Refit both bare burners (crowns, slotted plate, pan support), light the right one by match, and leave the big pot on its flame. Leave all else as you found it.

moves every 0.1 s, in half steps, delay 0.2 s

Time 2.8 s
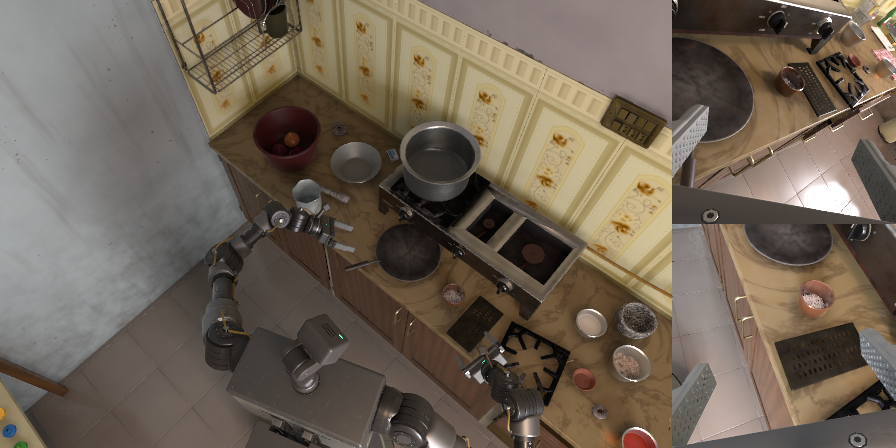C559 R577904370479565573578466552110e591876261 L485901469588545486505462408110e379871436

hold
L492494506503496500500
L480484514504488502500
L465470524507478502500
L450458531510472502500
L440452537513468503500
L439450539513466503500
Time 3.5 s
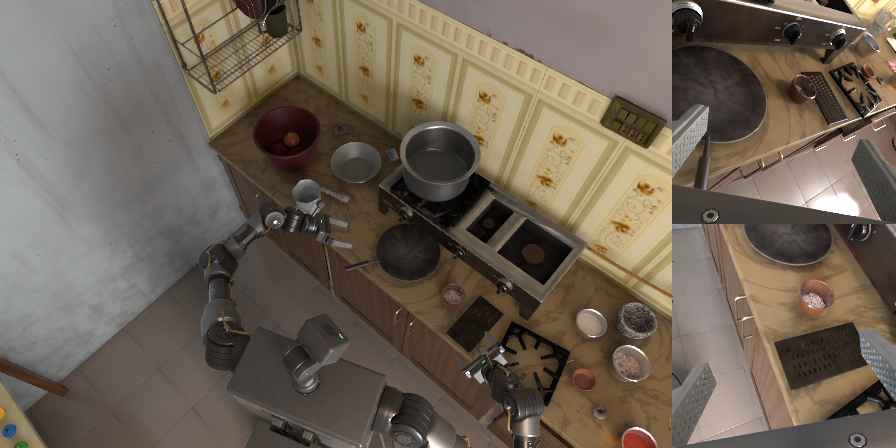C559 R578904370479565573578466552110e591876261 L479896473588547500518467407110e370871434

L439450539513464503500
L439450539513466503500
L439450539513466503500
L438450541513466503500
L436450539513464503500
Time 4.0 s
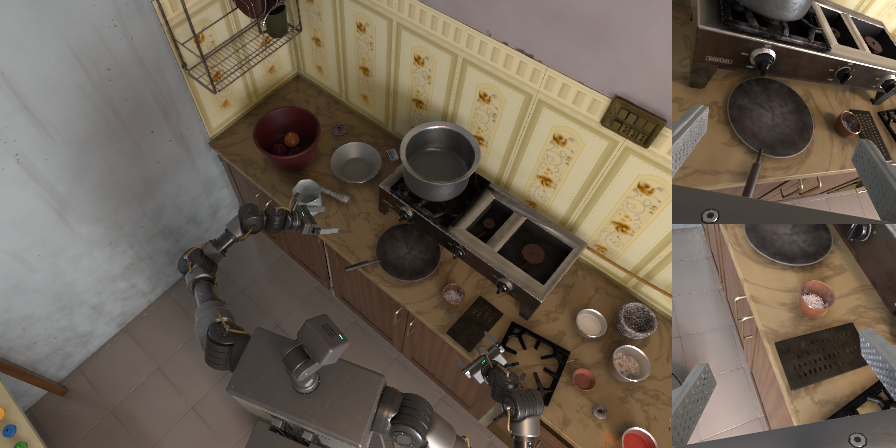C559 R577904370479565573578466552110e591876261 L463883484582548532547478414110e356866430

L436448539513464503500
L438450538513466503500
L436448539513466503500
L435448538513464503500
L435450538513464503500
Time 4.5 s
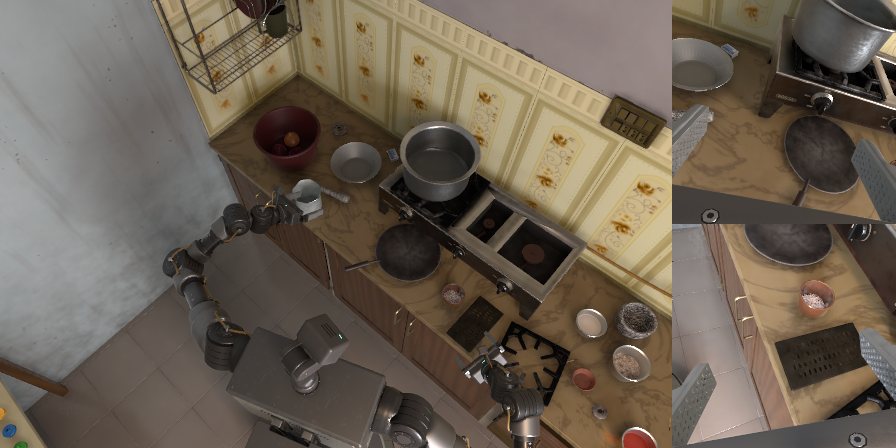C559 R577904370479565573578466552110e591876261 L447870494566544561572488431110e347860427

L435450538513466503500
L434448536513466503500
L434448536513464503500
L434448536513464503500
L442456530511470504500
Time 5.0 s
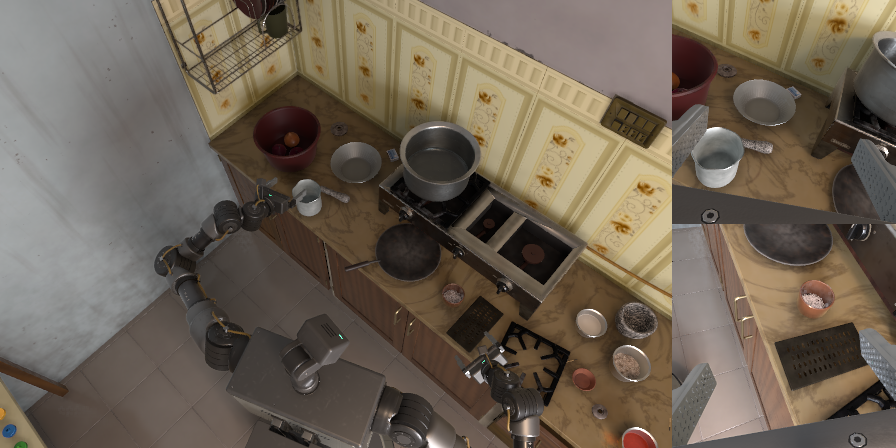C559 R577904370479565573578466552110e591876261 L430856503543537582590496456110e344854427

L457466523508478504500
L473480514504486502500
hold
L498498501
hold
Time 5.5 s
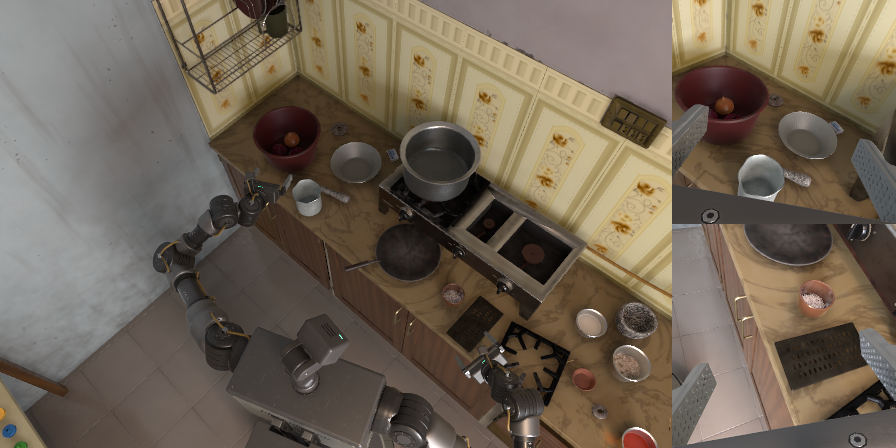C559 R577904370479565573578466552110e591876261 L420849508527533591596500472110e345850429

hold
R504494505500506503465 L504490486
R507488512499510506500 L510476471497502503500
R511482520501518507500 L519458451494504502500e520446525
R515482521499522508500 L525446438493506504500e520412525
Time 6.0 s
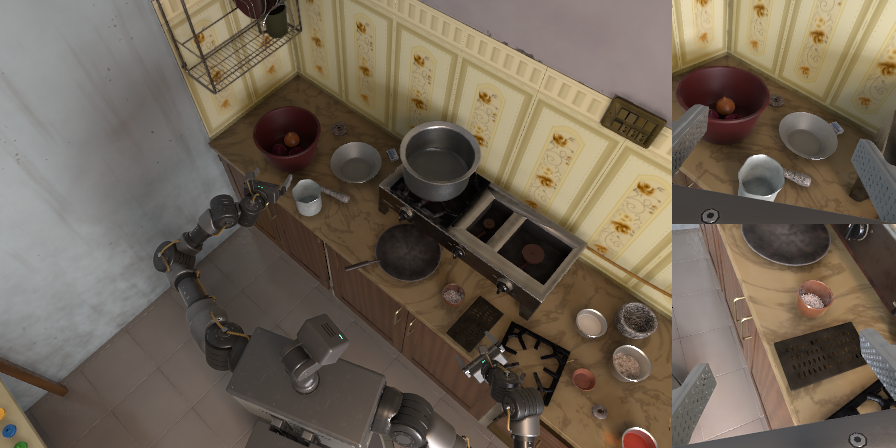C559 R578902371481565574581468549101e592876262 L421847506527533590596500471110e346848430

R515480521499522508500 L526444437491506505500e512382518
R514482520499518508500 L521450441491506505500e501368502
R511482520499518508500 L518454444490504503500e498362488
R511482520499520508500 L517452442490504503500e504364479
R514478520499522508500 L520444437490506503500e506366469
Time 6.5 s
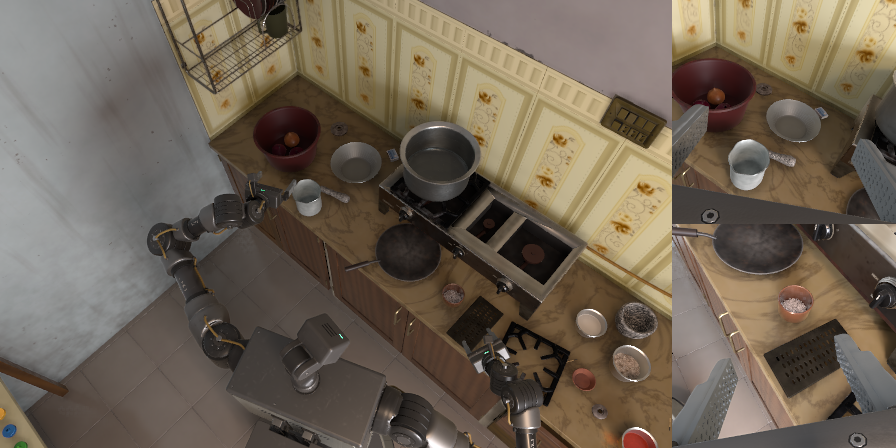C559 R581898376489564576591475534075e596873266 L427834491530540586594501467110e348820432

R515478521500522510500 L524440428489506506500e512370464
R516476526500524510500 L526436424489506506500e520376458
R517476527499524511500 L528432420489506506500e519380448
R517476527499526511500 L529430419488508505500e518384436
R516476526499526511500 L529430419488508505500e516392428
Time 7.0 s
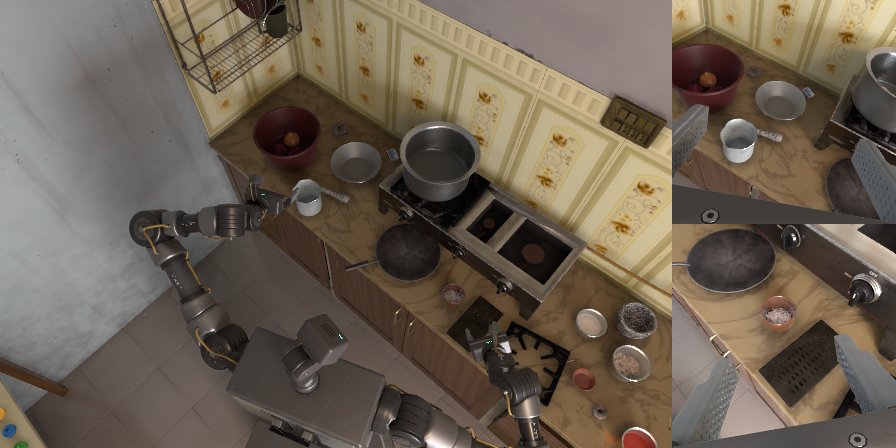C559 R585892383499564577597483515075e602865273 L433819472533549581592501462110e351788422

R516474526499526511500 L529430419488508505500e515398418
R517476524499526511500 L527430419488508505500e515414420
R517476524499526511500 L528430418488508505500e518432434
R516476526500526510500e516482557 L529432419488508505500e522446445
R514476527500524510500e514478555 L529432422488508505500
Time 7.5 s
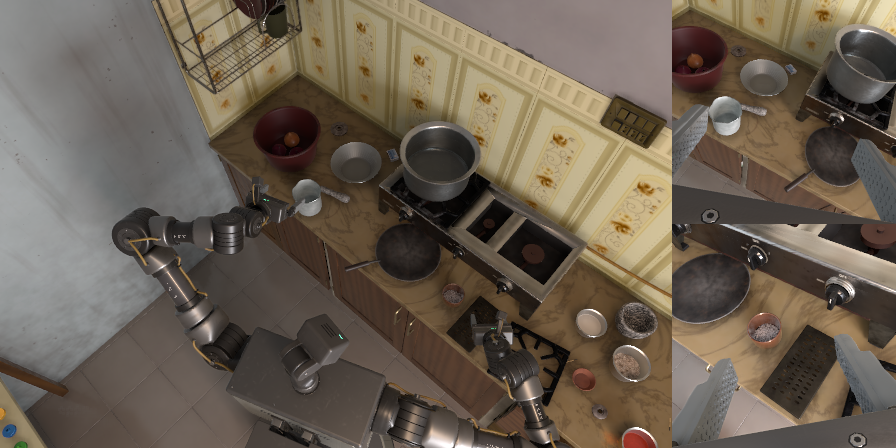C559 R590886389511565575599493492075e608858285 L440801451536558574590501456110e355764403

R513480523499522508500e512480550 L529434425489508506500
R510484515498516507500e509486539 L526438427491506505500
R506490508498510504500e506492523 L522450438493504504500
R503496503 L516462453494504502500
L508478475496504501500
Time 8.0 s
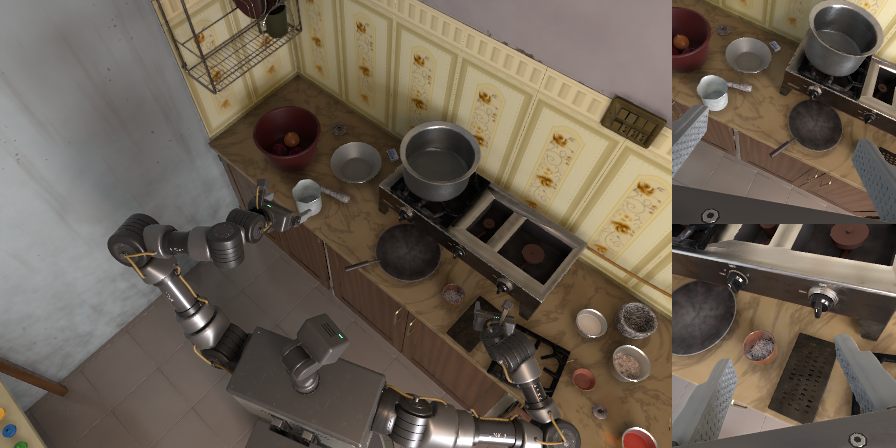C559 R593882394518567572597500475075e610854296 L447785433537565566587501451110e362753391

L502492493
hold
hold
hold
hold
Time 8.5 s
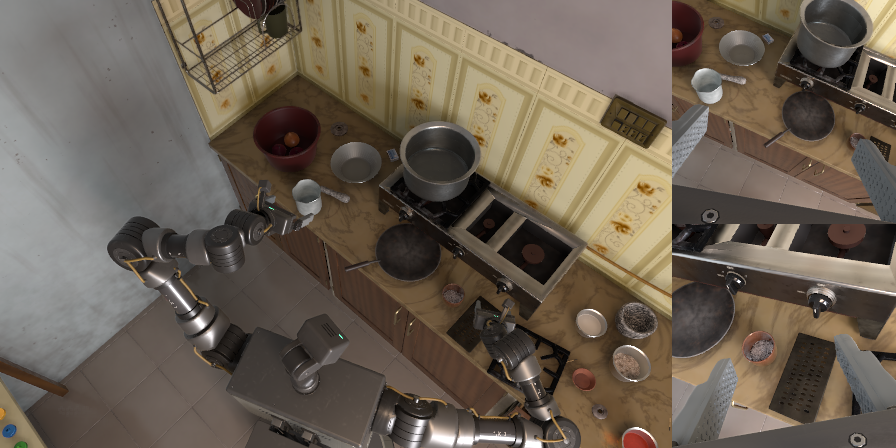C559 R593882394519567572597500475075e610854297 L448782430538567564586500449110e363751389

B500500505
B500500513
B500500523
R497500503 B500500531
L496500501 B500500539
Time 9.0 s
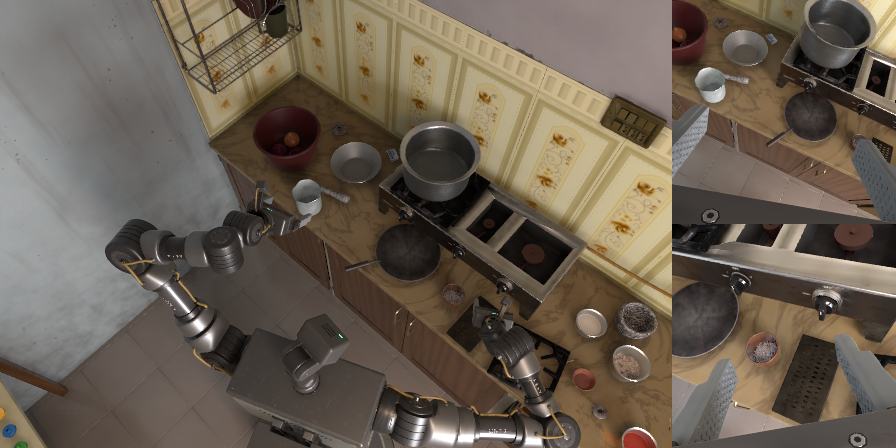C559 R590882399516567572598500478075e611854302 L444782429535567566588500452110e360751386

B500500547
R498498501 L497500500500498500500 B500500555
B500500561
L497500500 B500500566
B500500571
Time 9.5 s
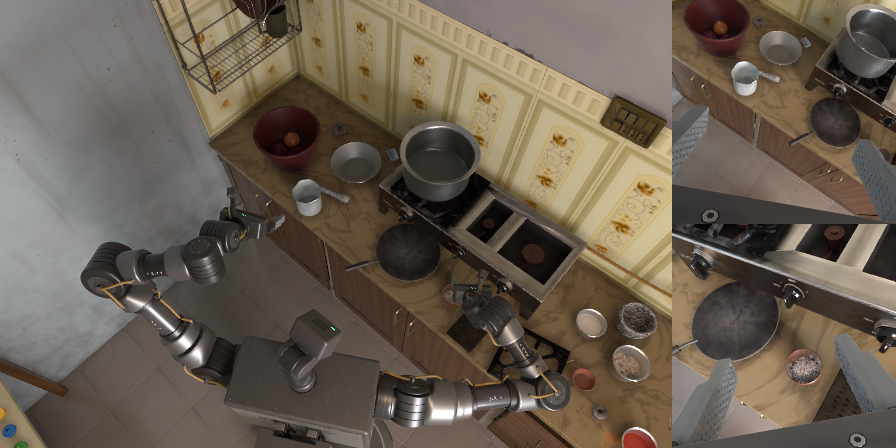C559 R572882423503567574600500497075e610854332 L422782426522567571595500470110e348751368

R497500500 B500500576
R497500500 B500500579
B500500581
L499500498 B500500583
B500500584
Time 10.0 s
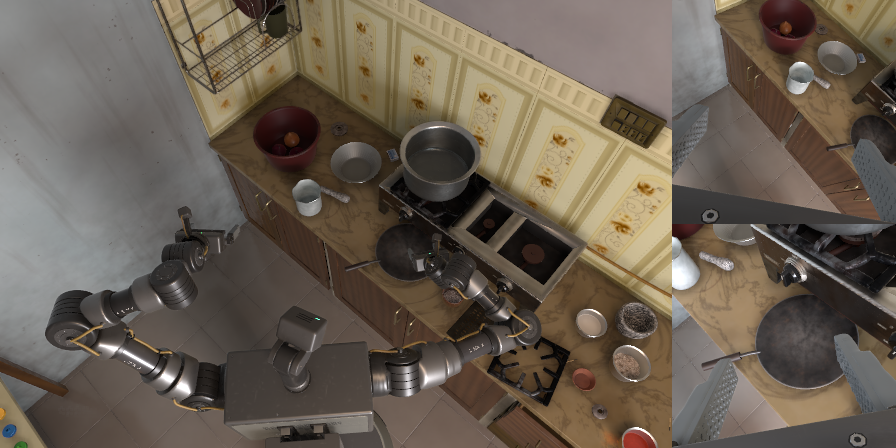C559 R535882453482567572597500525075e597855376 L391782413501567575600500498110e337751336

B500500582
B500500581
B500500579
B500500575
B500500569
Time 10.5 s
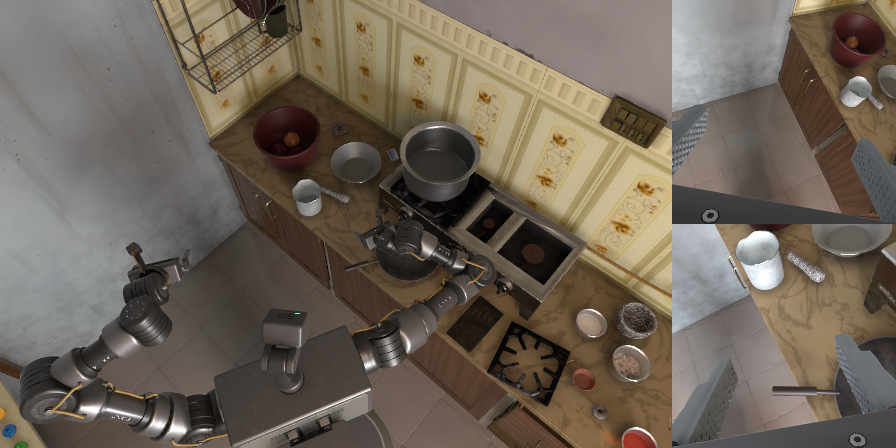C559 R488882471461567563585500553075e571855417 L363782390479567571596500529110e334751300

B500500564
B500500559
B500500551
R503500500 B500500544
B500500536
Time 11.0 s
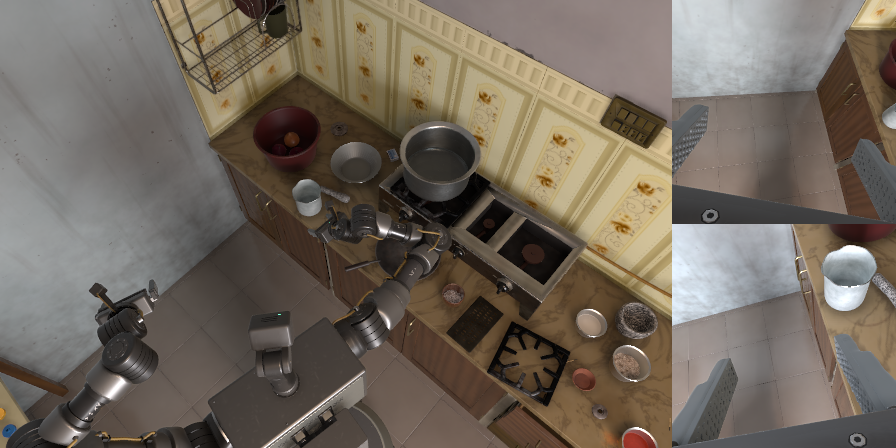C559 R450882475447567552570500571075e543855442 L347782367463567565587500550110e340751273

L504500502 B500500529
B500500520
R503500500 B500500511
L500498503 B501500503
R503498500 B505500498
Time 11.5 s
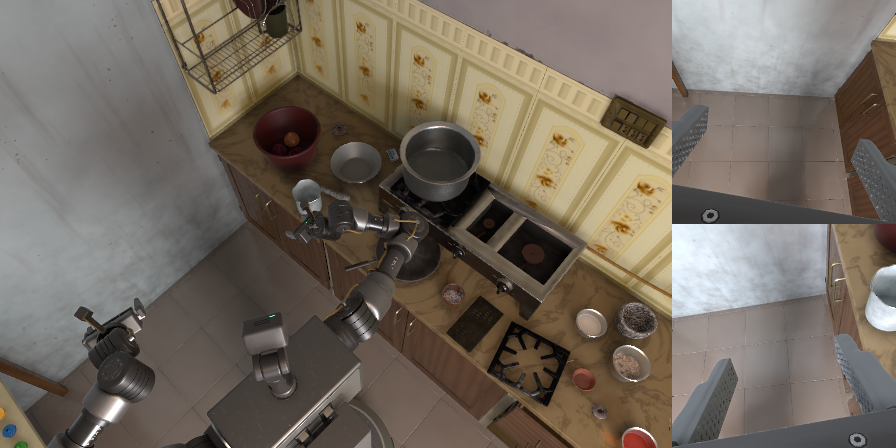C559 R434882474442567547563500578075e530854450 L342782357457567561581500558110e344751263

B511500495
L497502503 B517500492
B523500490
B529500488
B535500485
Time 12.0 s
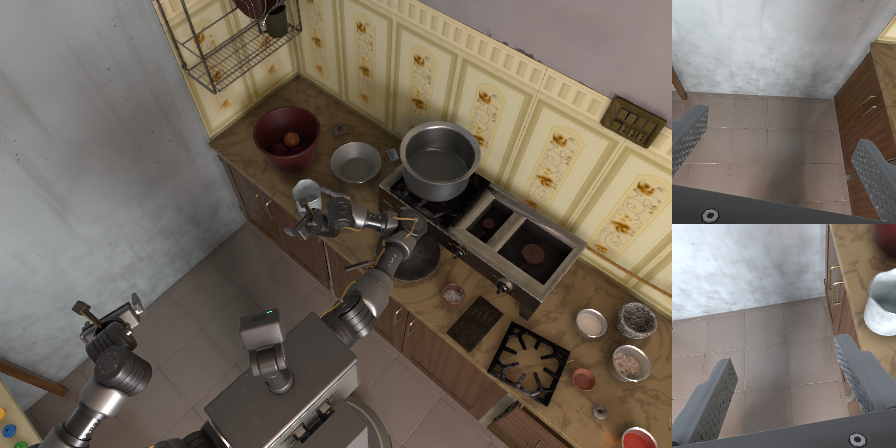C559 R433881479443567548564500577075e529854453 L339782364458566561582500557110e339751270

L500500503500502500500 B541499483
B545499481
L498502504 B550499480
R500502503 B555499479
B559499477
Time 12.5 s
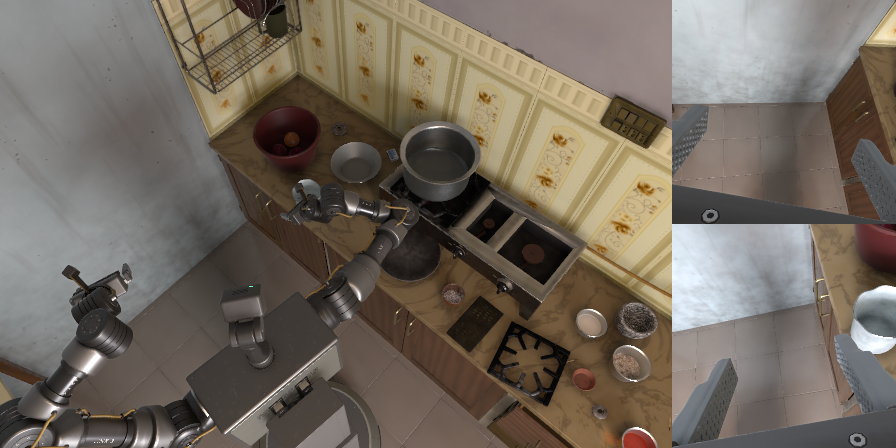C559 R429881497446567551569500572075e523854465 L328782388462566565586500550110e321751294

B562499475
B566498473
B568498472
L501500504 B570498473
B573498473
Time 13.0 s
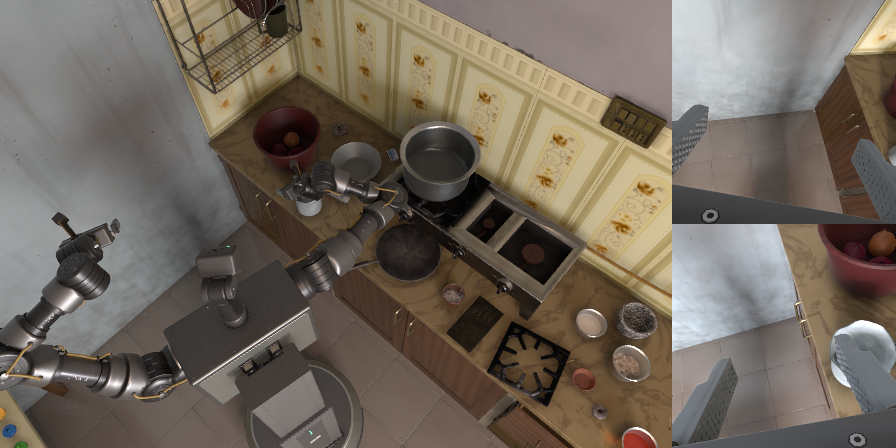C559 R425881524452567556576500565075e515854483 L313782425469566568591500542110e298751333

B574498471
B573498471
R502500499 B574498470
B574498471
B574498471
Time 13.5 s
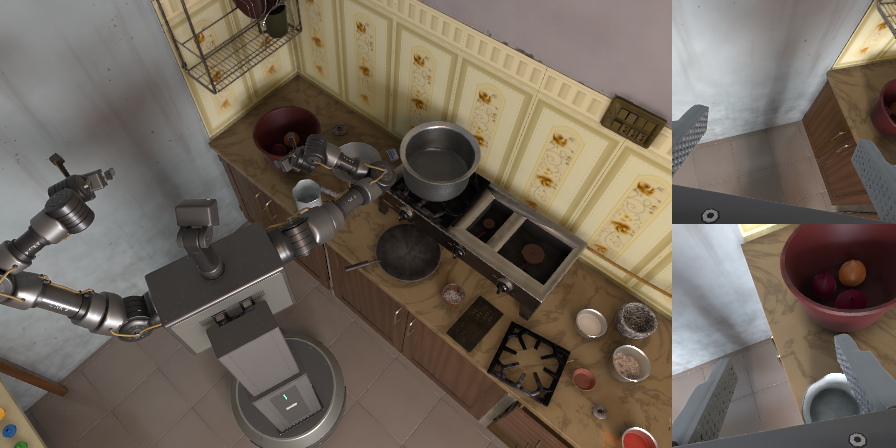C559 R423882557458567561582500557075e508854505 L301782471476567571595500532110e276751380

B572498471
B570498472
B568498473
B564498475
B562498476
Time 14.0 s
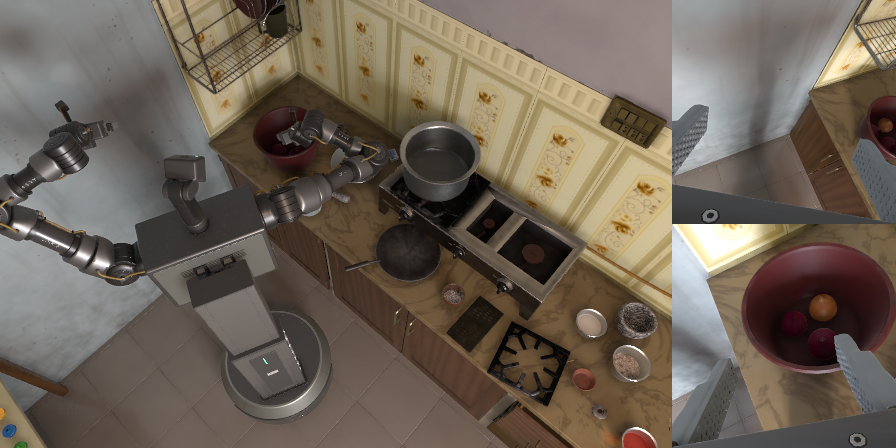C559 R425882588465567565588500547075e504854527 L294782516484567573598500521110e260751428

B558498478
B553499480
B549499482
R500498497 B545499483
B539499484
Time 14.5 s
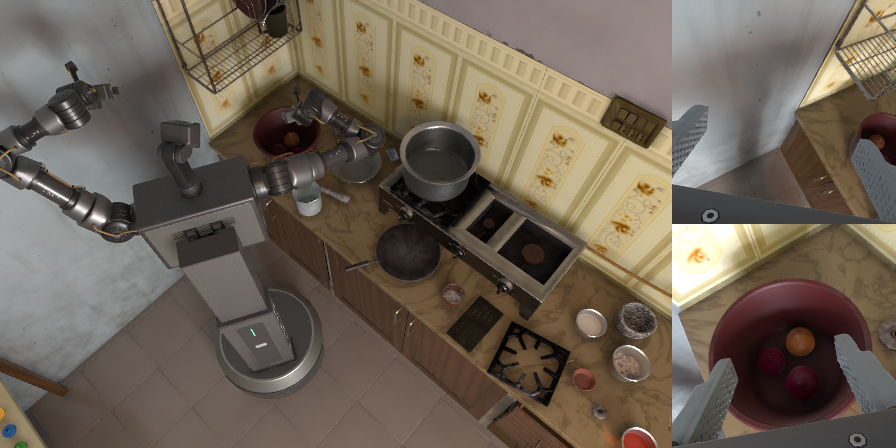C559 R429882612471567568592500540075e502854546 L292782551490567574599500513110e250751467

R500498497 B534499487
B528499490
B522499493
B515500495
B510500496
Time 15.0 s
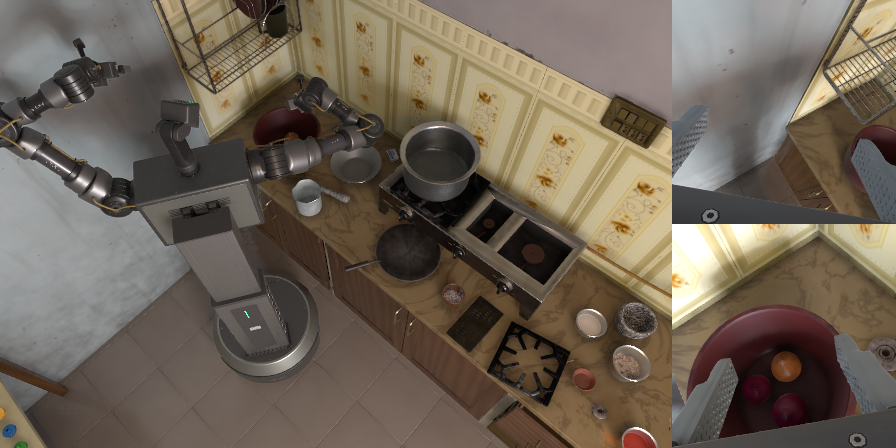C559 R432882627474567569594500535075e502854556 L293782572494567574600500508110e247751489

hold
hold
hold
hold
hold
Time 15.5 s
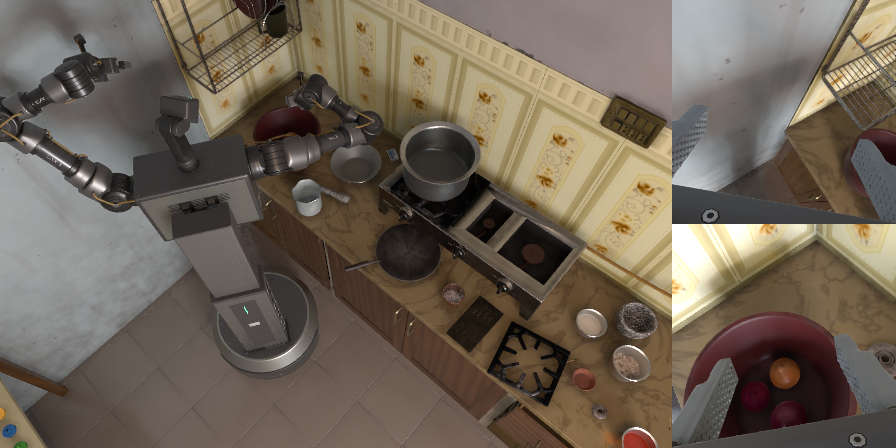C559 R432882628474567570594500535075e502854558 L293782574494567574600500508110e246751492

hold
hold
hold
hold
hold
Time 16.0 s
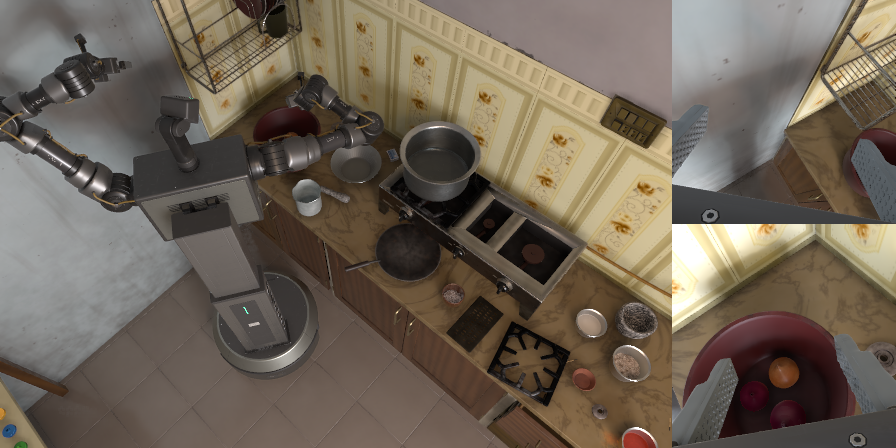C559 R432882628474567570594500535075e502854557 L293782574494567574600500508110e246751492

R500510500e500510500 L500510500e500510500
R500526500e500526500 L500528500e500526500
R500544500e502542499 L498544501e498540501
R500552500e502548496 L498550501e497546503
R500552500e502548496 L500552500e497546503
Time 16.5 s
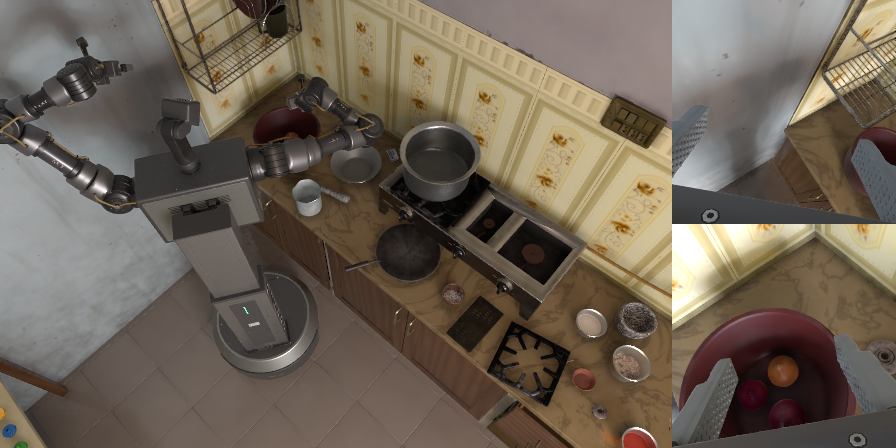C559 R432887628474567570594500535075e502859557 L293787574494567574600500508110e246756493

R500546500e502544499 L502546499e500544500
R500532500e499538506 L500532500e505540496
Re498522507 Le505524496
hold
hold
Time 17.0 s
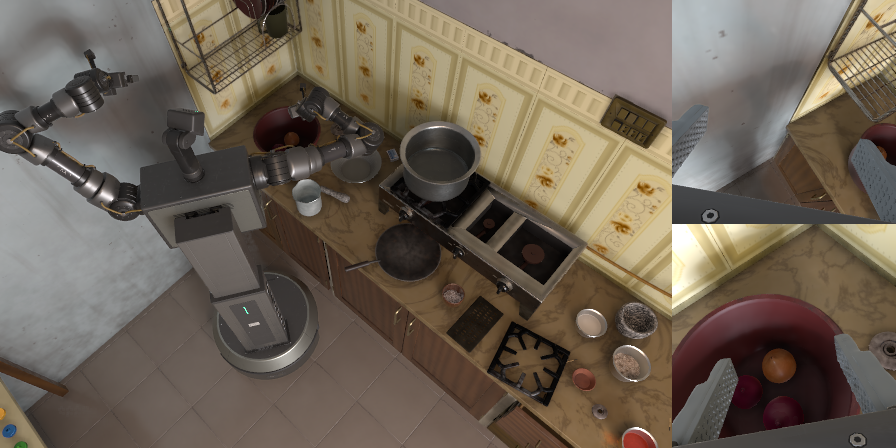C559 R432897628474567570594500535075e502869557 L293797574494567574600500508110e246766492

L500502497
hold
hold
R513504500498504501500
R530510499496512501500e520472481
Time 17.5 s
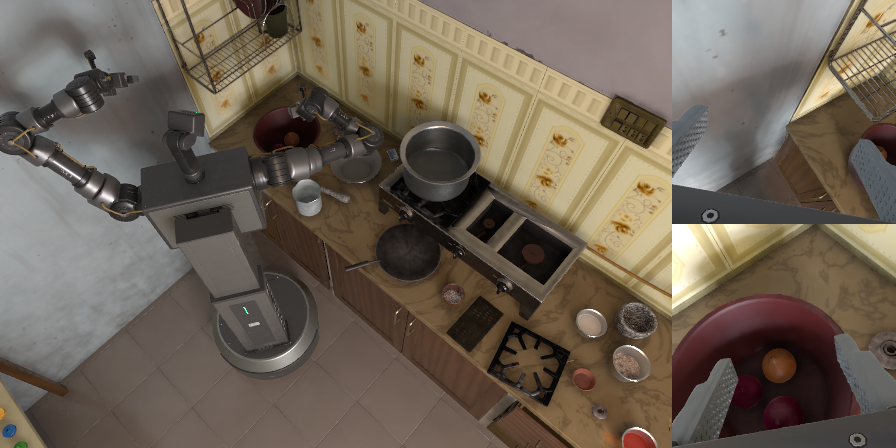C559 R432896628474567570594500535075e502869557 L293797574494566574600500508110e246766492

R556518496493522504500e531450465
R579522495489532506500e537444454
R593528494488536507500
R596530494487536506500
R596532494487538506500
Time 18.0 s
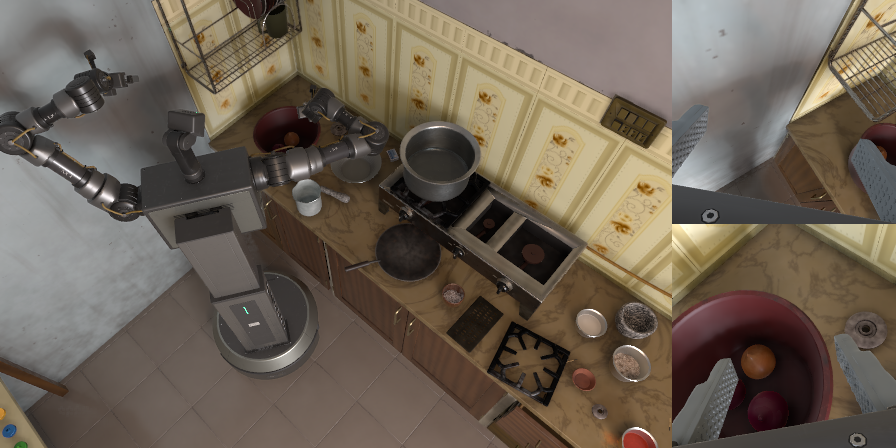C559 R447901627486571569599505514075e509859548 L293797574494566574600500508110e246766492

R593532494487538506500
R592534492487536506500
R590534493488536507500
R589536492488538507500
R589540492487538506500
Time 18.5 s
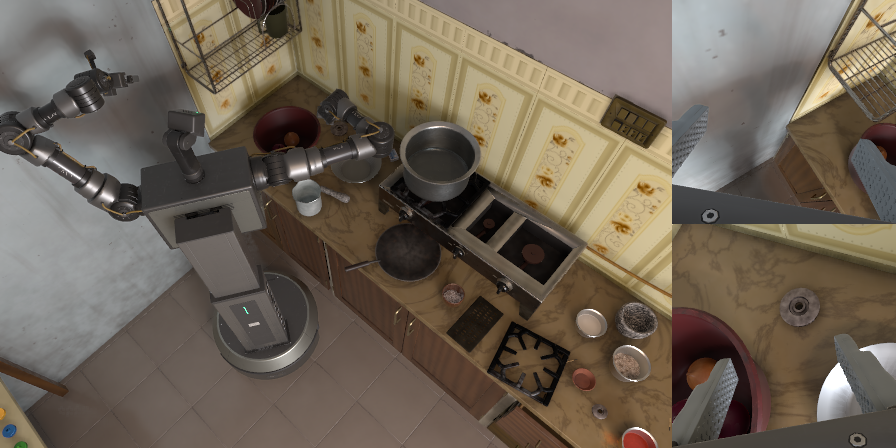C559 R471910626503579562597511481075e513850540 L293797574494567574600500508110e246766492

R585544493487536506500
R582548492487536506500
R580550491487538506500
R579554489487538506500
R576554492488536505500
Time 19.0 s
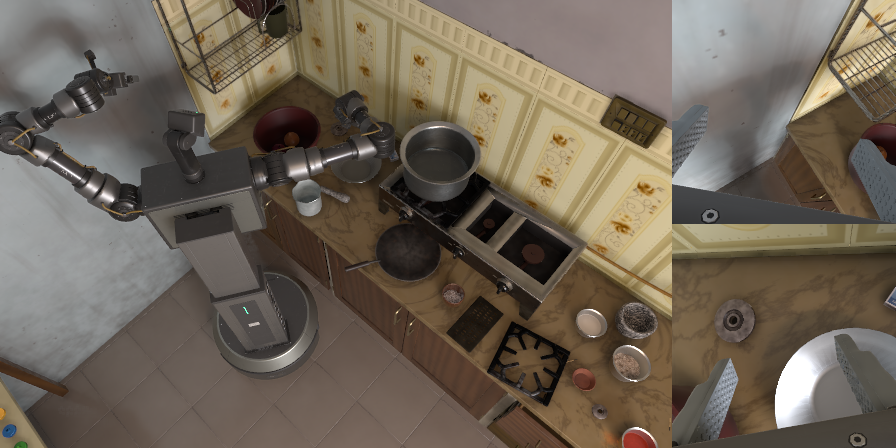C559 R493921623517586548585512448075e513849539 L293797574494567574600500508110e246766492

R576558492487536506500
R575560490487538506500
R572560490487538506500
R574560489487538506500
R573560492487536506500
